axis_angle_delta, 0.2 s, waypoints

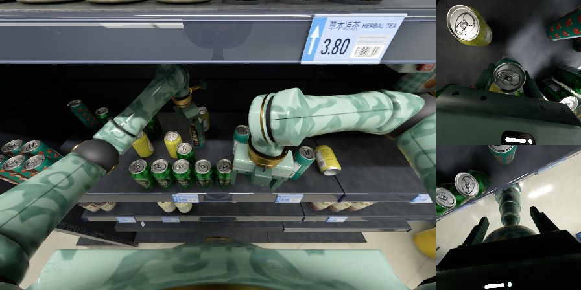R 255 -90 177, 0 0 -100, -18 -98 0, 89. L 525 87 129, 10 -18 -98, -87 -50 0, 57. Base. Head 0 50. Camera 89 0 525, 64 0 -77, 0 -100 0

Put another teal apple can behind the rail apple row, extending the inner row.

right position: -0.1 0.0 0.0
left position: 1.0 3.0 1.2; rotation: 0.04 0.09 1.00 0.8; gripper: 4.7
base: 0.0 0.0 0.0
head: -0.1 0.0
